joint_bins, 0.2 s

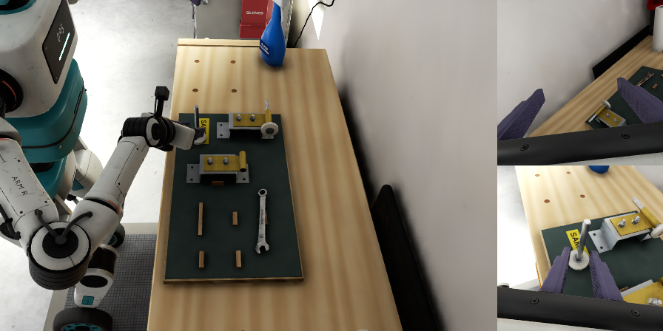R joints 70 56 -86 131 -123 40 21, 416 -26 955, 36 68 -64, 89 -47 0, 34. L joints 56 48 -11 134 -109 83 17, 476 154 1256, 76 -55 -34, -62 -77 -15, 128. Torso joints 378. Base. Camera 466 -831 1747, 8 65 -76, 100 -6 5

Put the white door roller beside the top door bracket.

124 116 123 118 115 126 135 67 126 128 129 129 127 127 128 255 130 128 128 128
